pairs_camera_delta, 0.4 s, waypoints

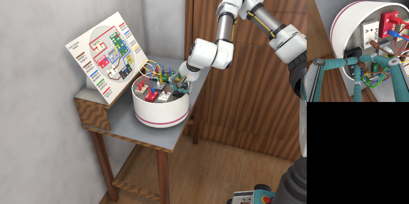R 112 -60 1080, -17 37 91, -42 -87 27, 6, tips 0 -6 197, 10 4 198, -10 4 198. Base. Camera 1553, -7 -79 -61

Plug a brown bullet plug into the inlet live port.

position x=+1 y=+4 z=+3 grip=-2 thumb thumb_x=+0 thumb_y=+1 thumb_z=+0 index index_x=-20 index_y=-2 index_z=-7 middle middle_x=+19 middle_y=-2 middle_z=-7 | base forward=+0 left=+0 turn_left=+0.0
